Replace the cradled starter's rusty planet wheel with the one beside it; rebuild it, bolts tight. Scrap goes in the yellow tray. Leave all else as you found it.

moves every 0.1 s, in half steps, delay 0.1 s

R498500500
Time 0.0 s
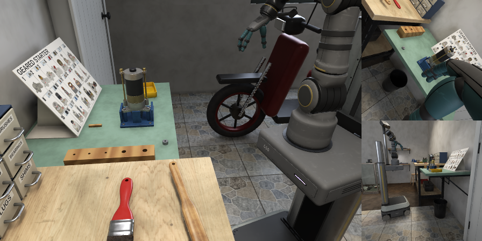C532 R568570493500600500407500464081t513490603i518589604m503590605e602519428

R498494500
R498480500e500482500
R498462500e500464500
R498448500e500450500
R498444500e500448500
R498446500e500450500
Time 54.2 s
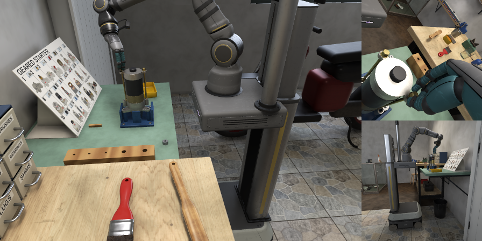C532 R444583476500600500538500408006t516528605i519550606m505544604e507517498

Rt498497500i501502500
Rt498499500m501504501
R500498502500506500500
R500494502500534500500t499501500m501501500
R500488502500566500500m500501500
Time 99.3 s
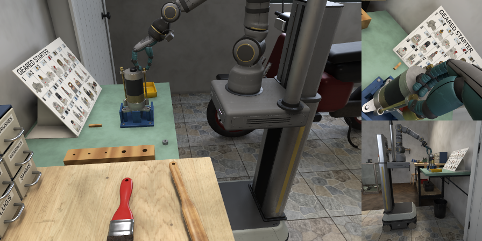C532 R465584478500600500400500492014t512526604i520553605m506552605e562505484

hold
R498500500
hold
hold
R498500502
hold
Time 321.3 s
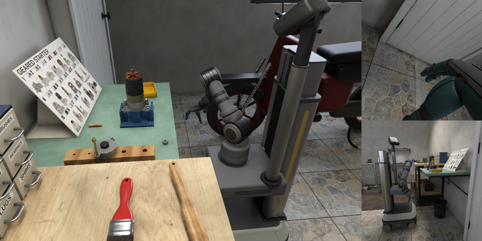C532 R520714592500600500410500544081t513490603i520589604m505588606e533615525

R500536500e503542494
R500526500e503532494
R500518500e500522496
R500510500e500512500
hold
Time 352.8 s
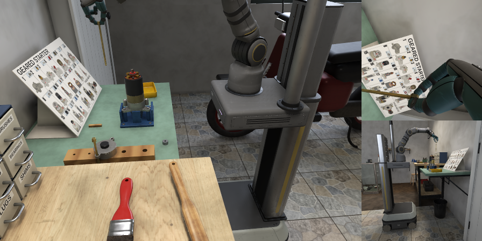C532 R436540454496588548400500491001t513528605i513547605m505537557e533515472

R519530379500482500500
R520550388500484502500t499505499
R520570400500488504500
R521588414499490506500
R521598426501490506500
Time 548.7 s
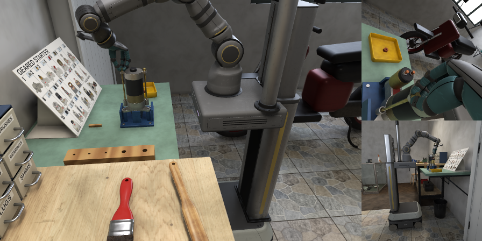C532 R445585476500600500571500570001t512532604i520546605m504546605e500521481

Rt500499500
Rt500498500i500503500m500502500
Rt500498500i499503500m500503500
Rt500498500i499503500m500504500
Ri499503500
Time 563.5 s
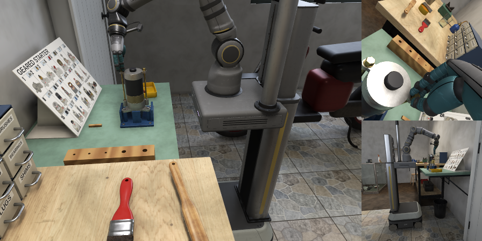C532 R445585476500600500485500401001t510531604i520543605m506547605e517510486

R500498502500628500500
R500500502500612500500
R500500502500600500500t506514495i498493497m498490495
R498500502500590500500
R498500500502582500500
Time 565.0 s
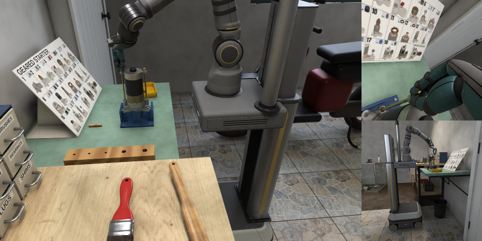C532 R445585476500600499450501587001t512532604i520544606m504546605e527507483

R500498502500640500500
R500498502498640498500
R500500502500634498500t503511496i498493497m500493496
R500500502500596498500t501504499i499497499m500497499
Rt500499500i500501500m500501500
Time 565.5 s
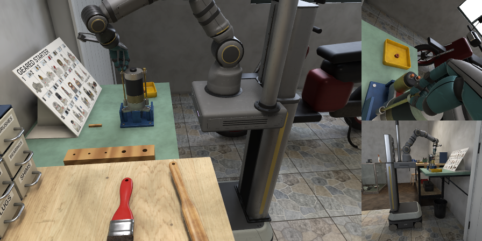C532 R445585476500600500554500584001t512531604i520544606m504546605e504518480

Ri500502500m500502500
Rt501499500i500503500m500503500
Rt501498500i500503500m500503500
R500498500t501496500i500506500m500505500
Rt501495500i500508499m501504500
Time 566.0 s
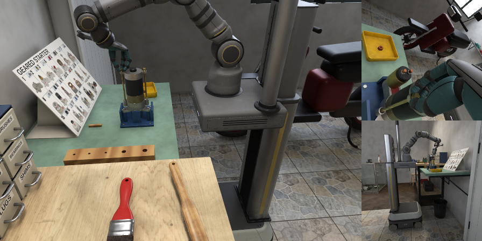C532 R445585476500600500570500571007t512529604i520547606m504549605e500521479

Rm501503500
Rt500499500i500503500
Rt500501500
hold
Ri500499500
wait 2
R500500502500468500500e515486506
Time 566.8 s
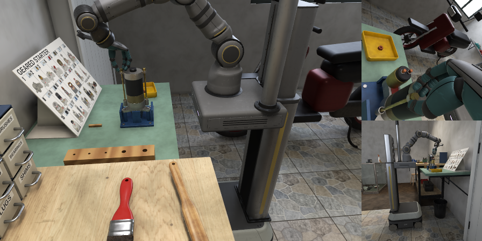C532 R445585476500600500570500571015t513525604i520554605m505553605e500521479

R500500502500434500500
R502498500500410500500
R500498500500404502500
R500498500500404500500
R500500500500410500500
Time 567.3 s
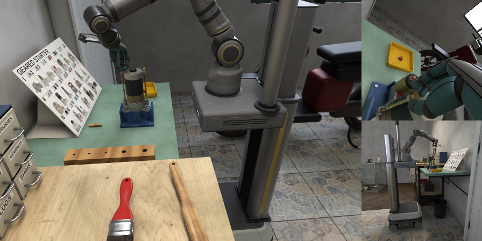C532 R445585476500600500529500596015t513526604i520553605m505553605e508515480

R500500500500438500500
Rt500502500i500497500m500497500
Rt500504500i500495500m500495500
Ri500495500
Rt500504500i499494500m500495500
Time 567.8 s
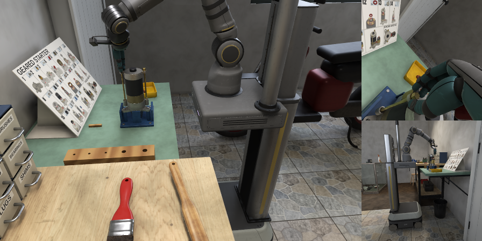C532 R445585476500600500487500599011t513527604i521551605m505551605e517510481

Rt500504500i499494500m500495500
Rt500502500i500497500m500495500
Rt500503499i499497499m500499499
Rt501511496i499495497m500496497
Rt502517493i498492496m500493495
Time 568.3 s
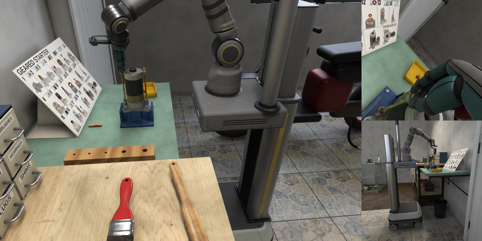C532 R445585476500600500487500599005t513529605i520547606m505547606e517510481

Rt502517493
R500498500500506500500i498491497m499491496
R500498502500540500500m499490495
R498500502500580500500
R498500502500606500500i498493497
R498500502500608500500t502512496i498495498m500492496
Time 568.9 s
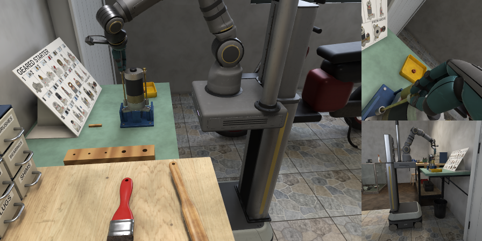C532 R445585476500600500510500600002t512531604i521545605m505547606e512512481

R500500502500574500500t501504499i499499500m500497499
Rt501500500i500501500m500501500
Rt501499500i500501500
Rt501499500i500502500m500502500
R502500500498500500500t501498500i500503500m500503500
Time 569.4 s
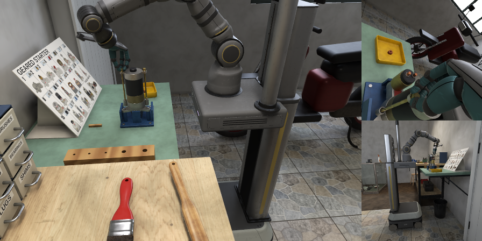C532 R445585476500600500557500582005t512530604i521546605m505548606e503519479

Rt501497499i500504499m500505500
Rt500497499m499505500
Rm500503500
Rt500500501i500502500
Rt500501501i500502501
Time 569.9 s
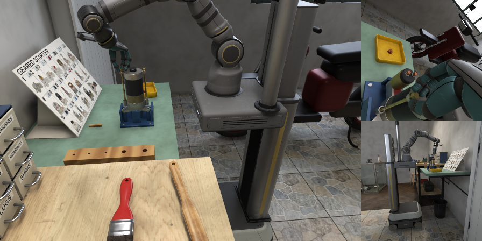C532 R445585476500600500557500582013t512526603i521551604m504553605e503518479

hold
hold
hold
R498500502500480500500e507494507
R498500502500464500500
R500498502500466500500
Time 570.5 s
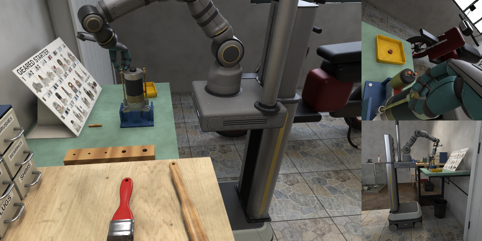C532 R445585476500600500554500584013t512527604i521552605m505553605e503518480

Rt500502500i499497500m501498500
Rt500504500i499494500m501495500
Rt500504500
Rt500504500i500494500m500495500
Rt500499500i500499500m500495500
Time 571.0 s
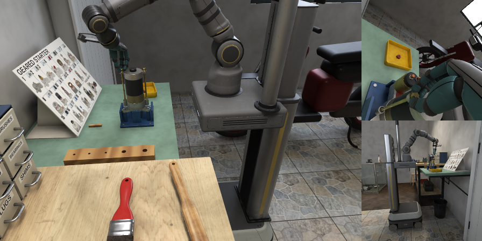C532 R445585476500600500541500591007t512529604i520549606m506549605e506516480

Rm500495500
hold
Rt501509498i499494498m499497498
Rt502515496i498491497m499496497
Rt502515495m499495496
R498500500500506500500i498492497
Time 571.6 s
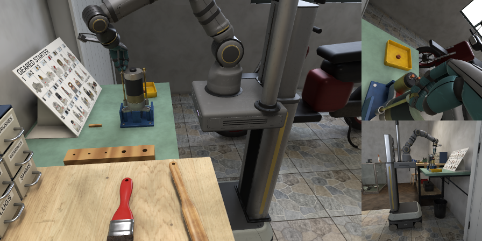C532 R445585476500600500541500591004t512531605i520547606m505546606e506516480

R500500502500540500500m500494496
R500500502500580500500i498491497m500493497
R498500502500608500500
R498500502500608500500t502510497i499493498m499496499e458538497
R498500502500574500500t502503499i500498499m499498499
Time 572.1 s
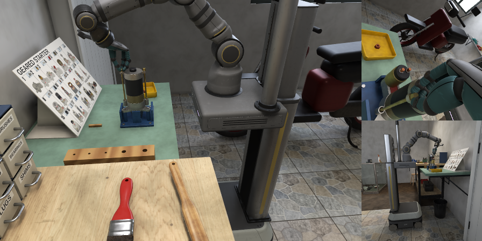C532 R445585476500600500579500561002t510531604i520546606m506546605e500521480

R500500500500536500500t503499500i500502500m500500499
R500500502t503498500i500503500m500503500
Rt503497500i500503500m501503500
Rt502498500i499503500m500504500
Rt501496500i499505500m500505500
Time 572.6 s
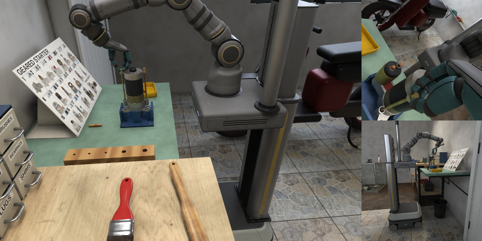C532 R445585476500600500592500540007t511529604i521549606m505547604e497524480

Rt500497500i499504500m500505500
Rt500499500i500502500m500503500
Ri500502500m500501500
hold
Rm500499500
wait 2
R500500500500460500500
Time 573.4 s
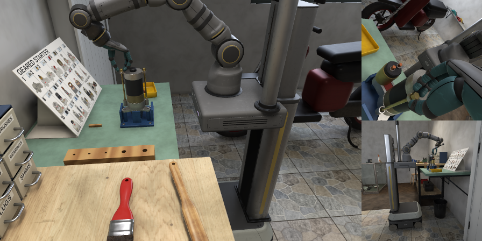C532 R445585476500600500592500540013t512526604i520553605m505551604e497524480

R500500500500420500500
R502500500500392500500
R500498500500388500500i500501500m500501500
R500498502500388500500t501499500m500501501
R500498500500388500500i501500500m500502501
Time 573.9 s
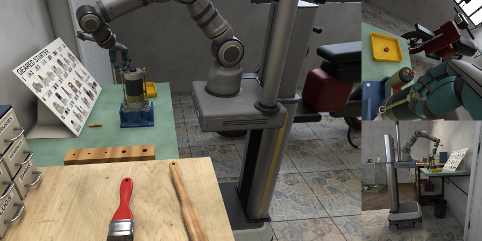C532 R445585476500600499555500583013t512526604i520553605m505551604e504518478

R500498502500388502500i500499500
R500498502500388502500
R500498502500388500500
R502500500502394500500
R502500500500428500500
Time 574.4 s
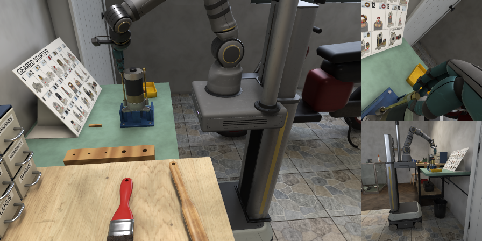C532 R445585476500600499470501595015t513525604i520553605m505553605e522509481

R500500500500464500500t500502500i500497500m500497500
Rt500504500i500495500m500495500
Ri500495500
Rt500503501i500494500m500495500
Rt500503501m500495500
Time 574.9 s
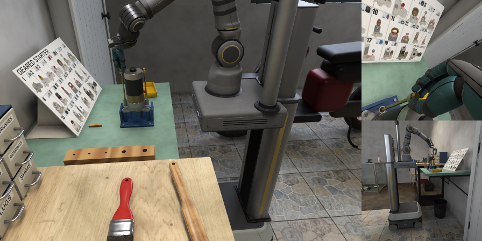C532 R445585476500600500440500580008t513528604i520549606m505549605e529507483

Rt500504500i500499499m500499500
Rt500504499i499496499m500498499
Rt501512495i499493497m499494496
Rt502519492i498488496m499490495
Rt503521491i497488495m499489494
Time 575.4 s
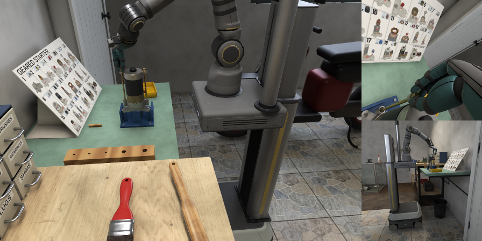C532 R445585476500600500441500581004t512531604i520546605m505548605e529507483

R500500502500508500500i497490496m499488494
R500500502500540500500m499487494
R500500502498576500500
R498500502500600500500i498492497
R500500502500602500500t504516494i499494498m501491495
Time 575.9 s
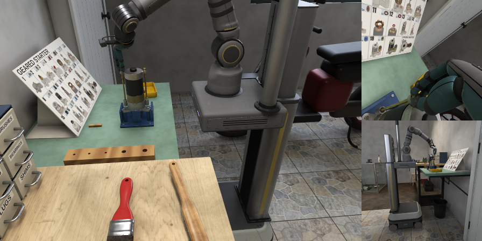C532 R445585476500600500467500594001t510531604i520543605m504547606e525508482

R500500502500572500500t502505498i500499499m500497498
R502500500500536500500t502499500i500502500m500500499
Rt502498500i500503500m499500500
Rt502498500i500503500m499501500
R502500502t501498500i500504500m499502500
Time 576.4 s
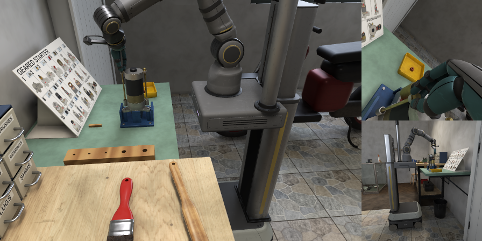C532 R445585476500600501507499600005t510529604i520544605m504549606e513512479

Rt501496500i500507500m500505500
Rt502496500i500507500m501505500
Rt502498500i499507500
Ri500503501m501501500
hold
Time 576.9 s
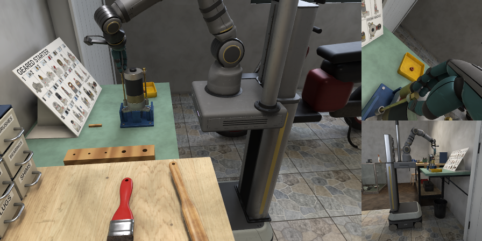C532 R445585476500600500507500600016t512525604i520554605m505554605e514512479

hold
R502482502i500499500
R508468503
R532468504
R558482507
R582492508
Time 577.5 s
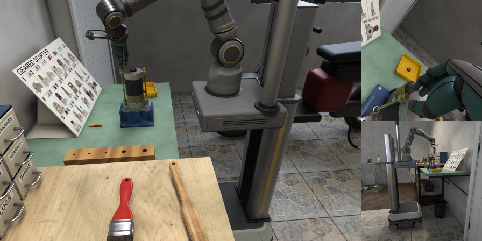C532 R448580476500600500507500600015t512526604i520553605m505554605e517511480

R591496511
R579504510
R558512507
R530512504
hold
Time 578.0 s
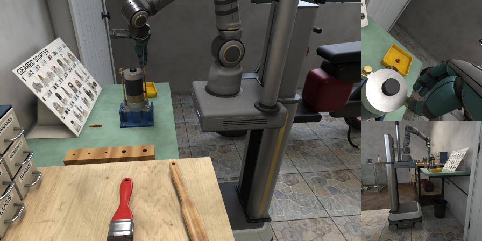C532 R465581478500600500507500600015t512526604i520553605m505554605e532506482

hold
hold
R498500502498458500500
R498502502498422500500
R500508502500428500500
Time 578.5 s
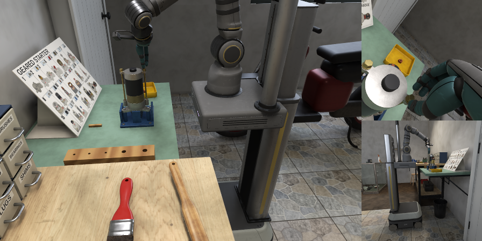C532 R466582478500600499493501600015t512526604i520553605m505554605e534506483

R500516502
R496518500500490500500
R496514500t501501501i500497500m501497500
Rt501503501i500495500m501495500
R500502502t500504500i500494500m500495500
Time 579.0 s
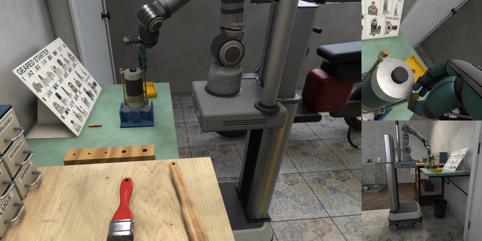C532 R466585478500600500469500595014t512526604i520552606m505553605e541505484

Rt500505500i500494500m500495500
Rt500506500i500494500m500494500
Ri500499500
Rt500502499i499497499m500499499
Rt501509496i498494497m499496497
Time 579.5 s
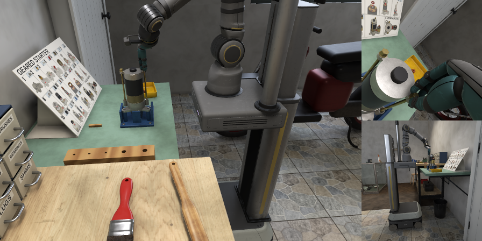C532 R466585478500600500469500595005t512530606i521548606m506547606e541505484

Rt502515494i498490497m499493496
Ri498491497
R500500502500506500500i498492497
R498500502500540500500m499492496
R498500502500580500500t502514495
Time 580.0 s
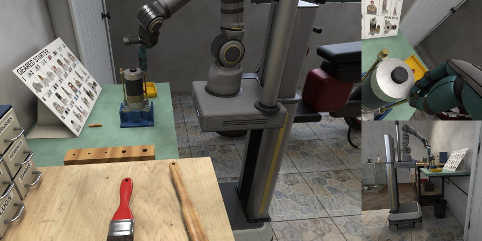C532 R466585478500600500471500596003t512531604i520545606m505547606e541505484

R498500502500606500500
R500500500500608500500t503511496i499495498m500493497
R500500500500574500500t502504499i500498499m500498499
R500500502500536500500t501499500i500501500m500501500
R500500502t501498500m500502500
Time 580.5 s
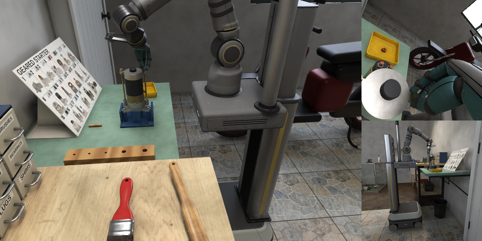C532 R465585478500600500539500592003t510531604i521546605m505547606e525508481

Rt501498500i499502500m500503500
Rt501498500i499502500m500504500
Rt501495500i500506500m500505500
Rt502496500i500506500
Rt502498500i500504500m501502500
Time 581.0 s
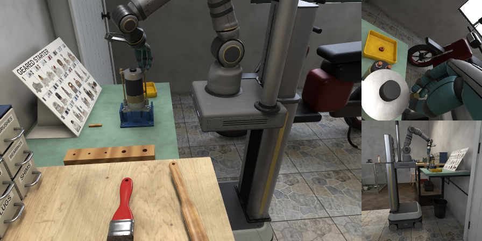C532 R466585478500600500541500591012t511526604i520550606m505552605e524508481

hold
hold
hold
R498500500500454500500
R498500500500416500500
R500498500500422500500
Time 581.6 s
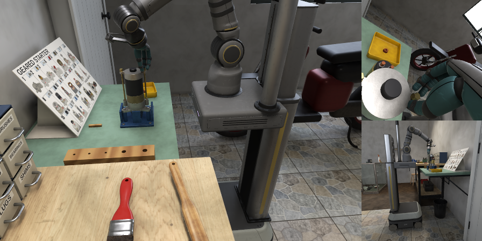C532 R465585478500600500526500596015t513525604i520553606m506553605e525508481

Rt500503500i500496500m500497500
Rt500505500i500494500m500495500
Ri500494500m500495500
R500500500500500500500t500504500i500493500m500494500
Rt500504500i500493499m500494500
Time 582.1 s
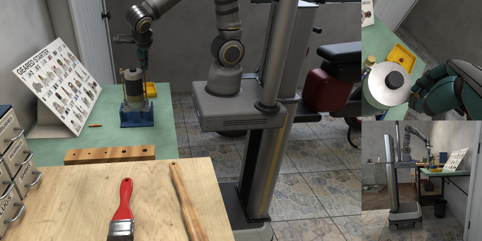C532 R466585478500600500501500600007t513529604i520549606m506549606e533506482

Rt500499500i500497499m500494500
Rt500504499i499494498m500498499
Rt501513495i498492497m499495496
Rt502522491i497488495m499492494
Rt503522491i496488495m499490494
R498500502500506500500t503517493i497490496m499490495
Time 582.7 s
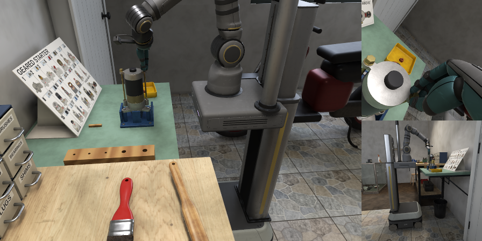C532 R466585478500600500501500600002t512531604i521545606m505547606e533506482

R498500502498538500500t503514495i497493497m499491495
R498500502498576500500
R498500502500602500500m500492496
R498500502500602500500t503510496i498494498m500494497
R500500502500572500500t501504499i500498499m500498499
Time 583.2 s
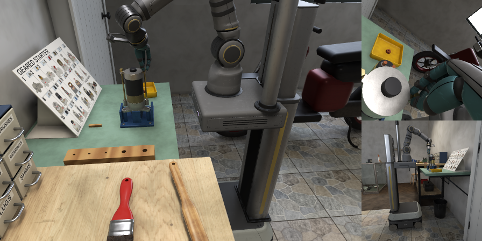C532 R466585478500600500538500593001t511532604i520545605m504546605e525508481

Rt501500500i500501500m500500499
R500500500t502499500i500502500m500501500
Rt502498500i500503500m500502500
Rt502498500i500502500m500503500
Rt502495500i500506500m500505500
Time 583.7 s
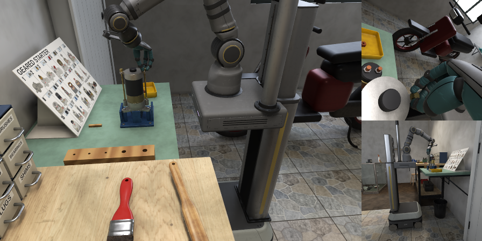C532 R466585478500600500565500576006t510529604i521548606m504548605e519510481

Rt502495500i500507499m501504500
Rt503494500i499505499m501503500
Rt501497501i499502500
hold
Rt500501500
Rt500501500
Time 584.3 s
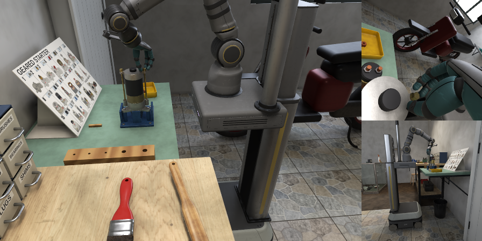C532 R465585478500600500565500576016t513524604i520553605m505553605e519510481

hold
Rt500501500
hold
R500500502500494498500
R500500502500460500500
R500500502500426500500
R500500500500432500500
Rt499502500i500497500m500498500
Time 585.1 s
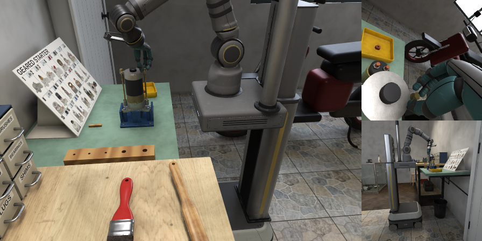C532 R466585478500600500541500591015t513525604i520553605m505553605e523508481

Rt499504500i500495500m500495500
Rt500504500i500495500
Rt500504500i500494500m500495500
Rt500504500i500494500m500495500
Rt500504500i500499499m500499500
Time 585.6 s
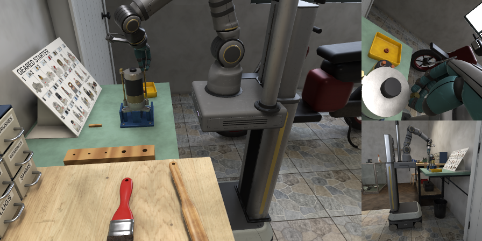C532 R466585478500600500532500595006t513529604i520548606m505548605e526508481

Rt500503499i499497499m500499499
Rt501511496i498494497m500495497
R500500502500506500500t502514494i498491497m500493496
R500500502500534500500m500492496
R498500502500568500500t502514495
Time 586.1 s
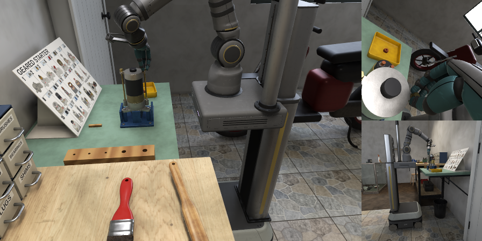C532 R466585478500600500535500594003t513531604i520546605m505548605e525508481

R498500502500590500500m499491496
R498500500500592500500t502511496i498495498m499493497
R500500500500564500500t502504499i500499500m500497499
Rt503499500i500501500m500501500
Rt503498500i500502500m500502500
